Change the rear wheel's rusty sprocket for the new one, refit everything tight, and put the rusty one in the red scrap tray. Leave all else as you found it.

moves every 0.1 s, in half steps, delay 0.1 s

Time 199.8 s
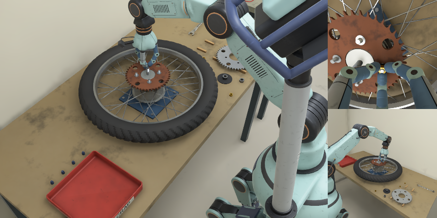C549 R481735516502600491511509599008t500487646i510507646m490505647e543647468

R500502498497384510500
R500502498497386508500i492493495m511496494
R500502500497386508500
R500502498497386510500
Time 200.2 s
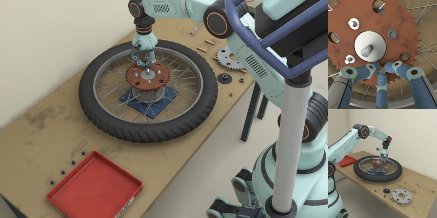C549 R481735516502600491431508572008t500488646i510507646m490505646e543647468

R500500498497386510500
R500500498497386510500
R500500498497386510500
R502500500499386510500
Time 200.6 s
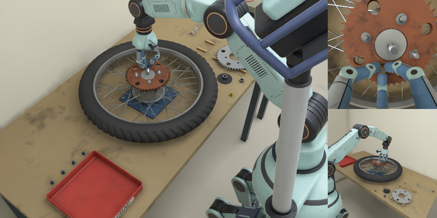C549 R481735516501600491400500493008t500488646i511506646m490506646e543647468

R502500500499386508500
R500500498497386508500
R500500500497386510500
R502500500497386510500
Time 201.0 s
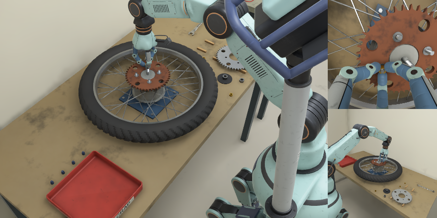C549 R481735516501600490441493419008t500488646i511506646m490506646e543648468

R502500498499386510500
R502500500499386510500
R502500500499386508500
R500500500499392508500m511496495
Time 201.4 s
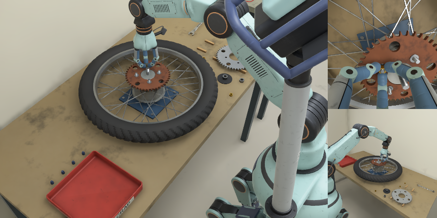C549 R481735516501600491524491403008t500488646i511506646m490506646e544647468

R500500500499434506500
R502500500498478502500
Rt500506498i493495496m510496496
Rt500507497i492494495m511495495
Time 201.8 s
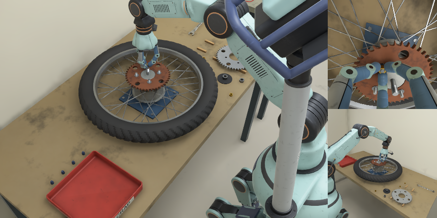C549 R481735516501600491561492421008t500488646i511506646m490506647e544647468

Rt500506498i493495497m508496496
Rt500502499i498498499m503499498
R500498500t500499500i501501500m499501500
R500490500t500497500i503502500m497502500
R500482500500508500500t500496499i503502499m497502499
R500484500501548496500
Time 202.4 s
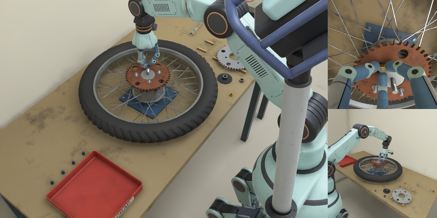C549 R481734516501600491560492420013t500485647i513507646m488508647e544647468

R500494500501590492500t500498500i502501500m497501500
R500500500501610490500
R500500500503614490500
R500500500503614490500
